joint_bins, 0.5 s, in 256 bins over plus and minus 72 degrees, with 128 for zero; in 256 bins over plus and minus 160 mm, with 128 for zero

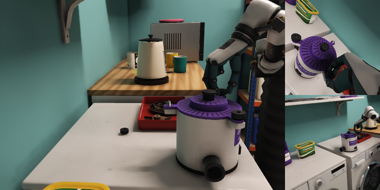R joints 15 -3 110 -34 -101 46, 439 -305 169, 0 1 -100, 51 -86 0, 20, tips 16 28 124, 24 63 125, 6 63 125, -10 42 56, -22 42 50. Torso joints 460. Base. Camera 1133 -267 354, -89 -35 -28, -36 93 -3

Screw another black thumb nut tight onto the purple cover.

131 126 123 121 124 140 69 127 114 131 129 137 130 128 138 131 128 128 127 128 128 128 128 128 128 128
